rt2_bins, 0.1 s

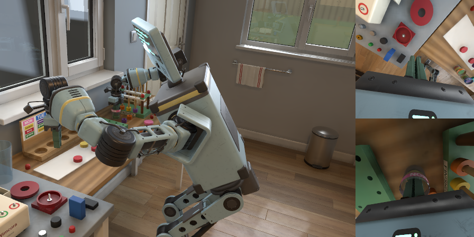R 546 -489 34, 0 0 -100, -24 -97 0, 3. L 493 390 274, 0 1 -100, 17 -99 -1, 3. Base. Camera 0 1343 832, 8 -92 -39, -99 -12 9

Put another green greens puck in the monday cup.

0 128 128 129 128 128 128 240 128 128 128 128 128 128 240 128 128 128
